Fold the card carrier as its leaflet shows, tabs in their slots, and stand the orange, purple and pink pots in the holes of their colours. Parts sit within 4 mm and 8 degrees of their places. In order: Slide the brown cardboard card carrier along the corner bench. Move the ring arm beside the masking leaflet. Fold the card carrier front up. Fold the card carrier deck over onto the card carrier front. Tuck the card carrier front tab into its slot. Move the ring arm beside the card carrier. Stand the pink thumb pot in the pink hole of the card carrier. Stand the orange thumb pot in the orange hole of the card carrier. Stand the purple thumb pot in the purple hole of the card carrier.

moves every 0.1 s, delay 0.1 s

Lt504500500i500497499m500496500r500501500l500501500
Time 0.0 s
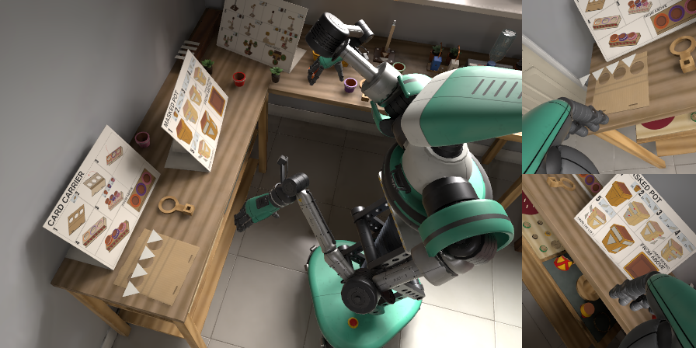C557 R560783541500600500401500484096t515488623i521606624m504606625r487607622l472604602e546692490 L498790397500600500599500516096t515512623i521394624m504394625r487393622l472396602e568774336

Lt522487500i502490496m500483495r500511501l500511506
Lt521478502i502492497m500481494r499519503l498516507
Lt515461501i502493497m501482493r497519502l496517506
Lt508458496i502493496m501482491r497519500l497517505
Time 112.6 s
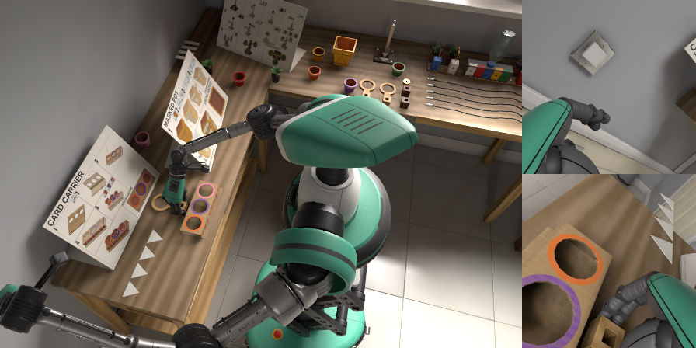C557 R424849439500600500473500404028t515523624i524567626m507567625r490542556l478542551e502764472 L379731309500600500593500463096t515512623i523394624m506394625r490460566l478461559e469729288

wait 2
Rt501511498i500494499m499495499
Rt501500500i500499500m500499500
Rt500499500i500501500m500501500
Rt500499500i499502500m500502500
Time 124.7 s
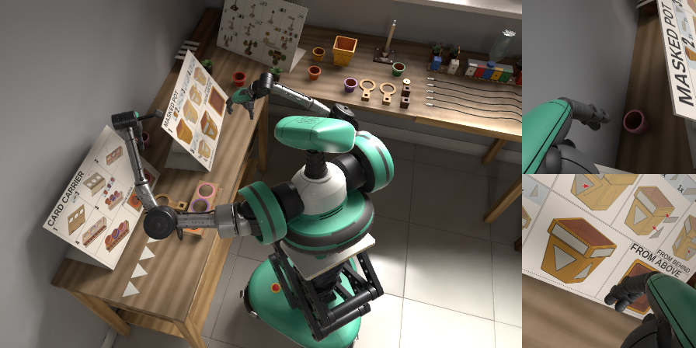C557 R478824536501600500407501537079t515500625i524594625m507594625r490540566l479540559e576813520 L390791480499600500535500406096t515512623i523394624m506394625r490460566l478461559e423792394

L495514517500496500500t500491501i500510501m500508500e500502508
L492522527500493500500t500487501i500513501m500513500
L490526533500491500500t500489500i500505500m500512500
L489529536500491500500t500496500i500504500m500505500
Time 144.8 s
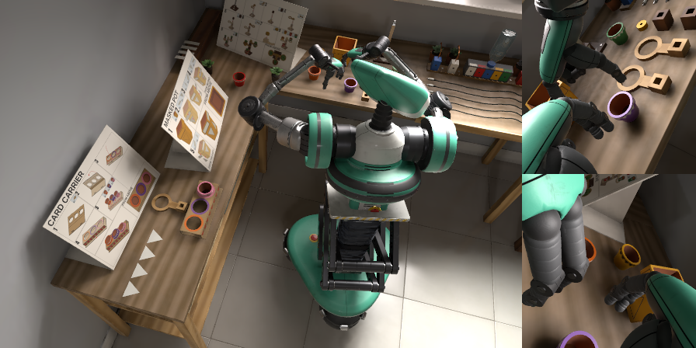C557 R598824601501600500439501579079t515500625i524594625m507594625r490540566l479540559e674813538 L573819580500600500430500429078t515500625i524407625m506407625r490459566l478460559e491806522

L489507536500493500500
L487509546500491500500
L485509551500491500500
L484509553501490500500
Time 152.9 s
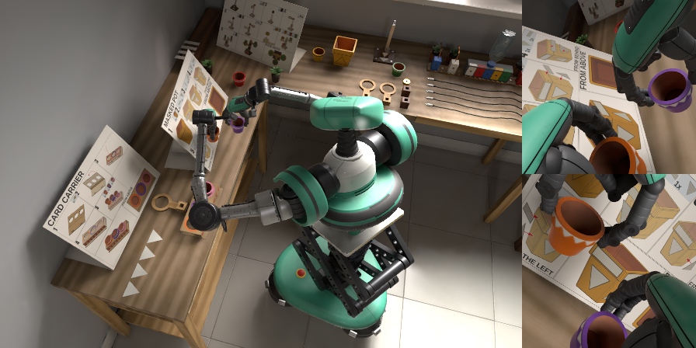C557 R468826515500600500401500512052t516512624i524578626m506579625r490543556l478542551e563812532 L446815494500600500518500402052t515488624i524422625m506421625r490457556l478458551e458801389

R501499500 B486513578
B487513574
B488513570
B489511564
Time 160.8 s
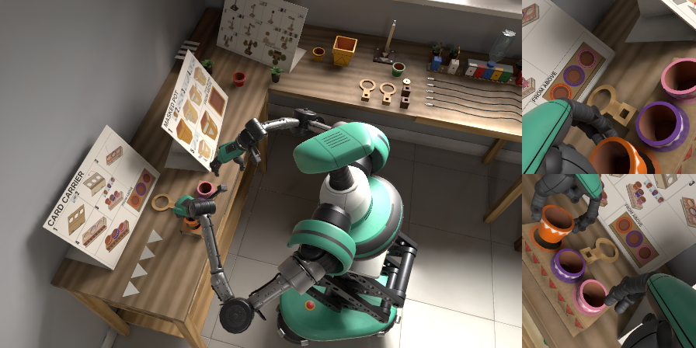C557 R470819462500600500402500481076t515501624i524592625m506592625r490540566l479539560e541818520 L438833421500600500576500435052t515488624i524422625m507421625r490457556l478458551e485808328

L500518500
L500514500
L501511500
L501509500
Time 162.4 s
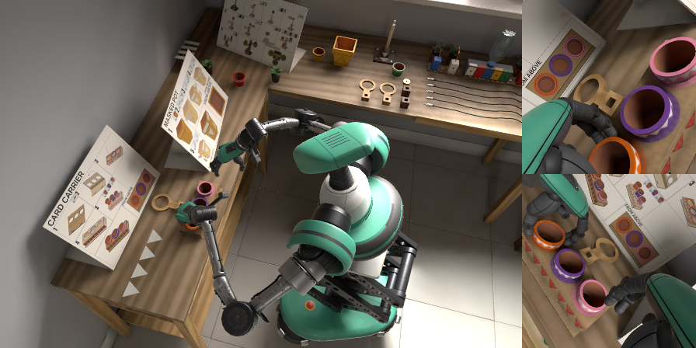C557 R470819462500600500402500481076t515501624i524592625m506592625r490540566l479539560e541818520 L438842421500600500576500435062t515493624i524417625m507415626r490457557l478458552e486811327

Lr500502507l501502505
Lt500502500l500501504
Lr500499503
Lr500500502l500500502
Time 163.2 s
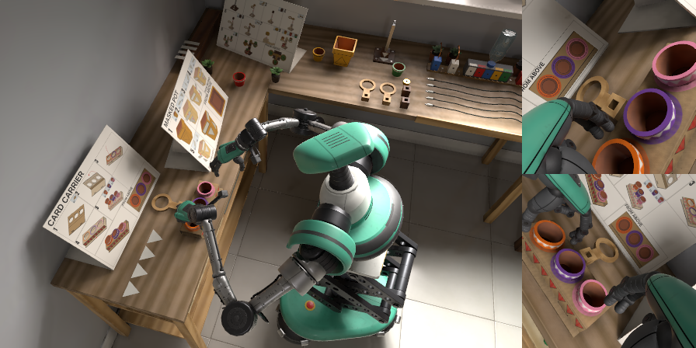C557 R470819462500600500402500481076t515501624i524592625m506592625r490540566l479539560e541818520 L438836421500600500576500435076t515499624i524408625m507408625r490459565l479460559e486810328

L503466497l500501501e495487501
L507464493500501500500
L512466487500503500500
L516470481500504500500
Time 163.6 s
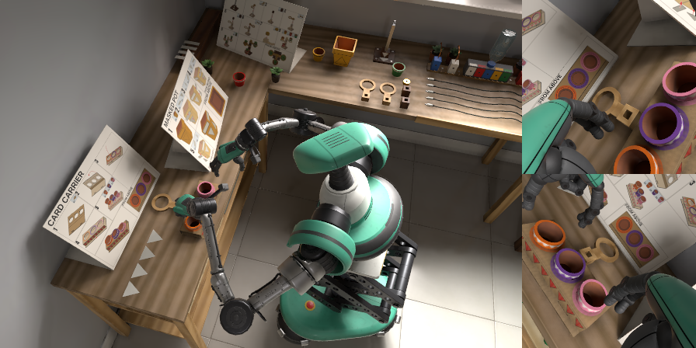C557 R470819462500600500402500481076t515501624i524592625m506592625r490540566l479539560e540818520 L441823418500600500575500433076t515499624i524408625m507408625r490460566l478461560e485804326

L517476480500504500500
L514482484500503500500
L509490490
L504496496499501499500
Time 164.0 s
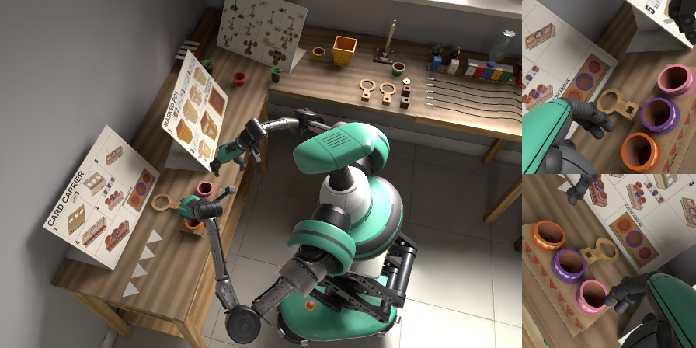C557 R471819462500600500402500481076t515501624i524592625m506592625r490540566l479539560e541818520 L447816412499600501572501430076t515499624i524408625m507408625r490460566l478461560e489800320

hold
hold
hold
hold
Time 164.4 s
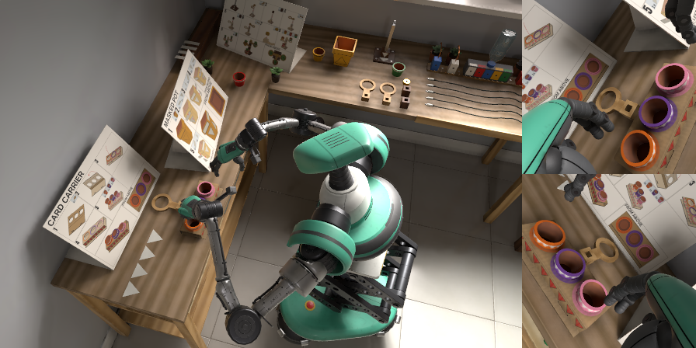C557 R470819462500600500402500481076t515501624i524592625m506592625r490540566l479539560e541818520 L447816412500600500571500430076t515499624i524408625m507408625r490460566l478461560e489800320

hold
hold
hold
hold
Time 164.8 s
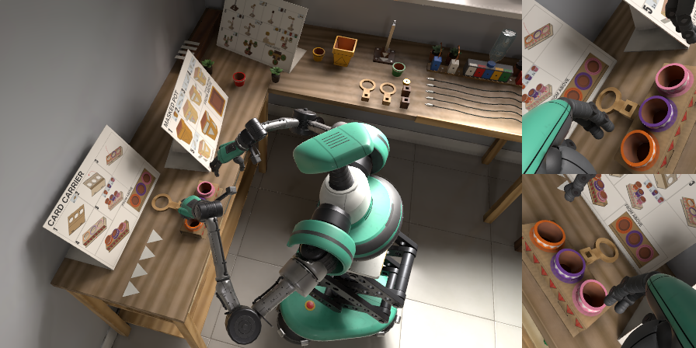C557 R470819462500600500402500481076t515501624i524592625m506592625r490540566l479539560e541818520 L447816412500600500571500430076t515499624i524408625m507408625r490460566l478461560e489800320

hold
hold
hold
hold
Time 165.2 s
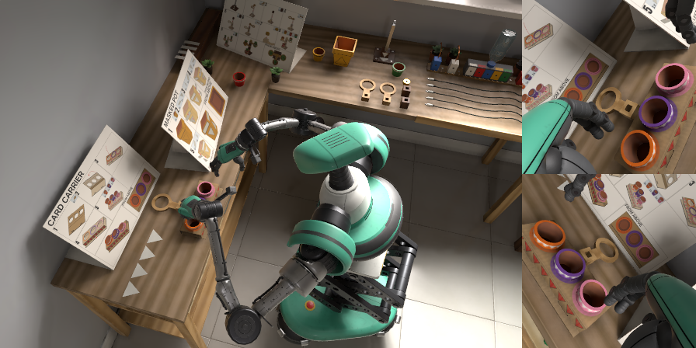C557 R470819462500600500402500481076t515501624i524592625m506592625r490540566l479539560e541818520 L447816412500600500571500430076t515499624i524408625m507408625r490460566l478461560e489800320

done
